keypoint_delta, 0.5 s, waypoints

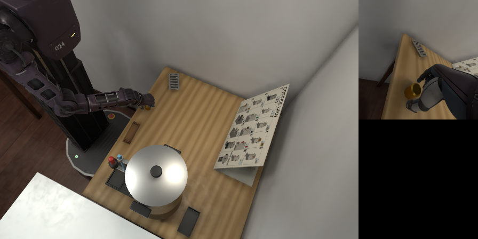R -108 1120 670, 0 100 0, 82 0 58, 31, tips 13 9 105, 13 70 106, 5 37 62, -8 33 56, -18 33 50. Base. Camera 1152, 4 88 47, 100 -5 0

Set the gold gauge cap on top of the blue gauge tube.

R500505500509500506491500493t500507500i500490500m500500501r500500500l500500500 B500500500
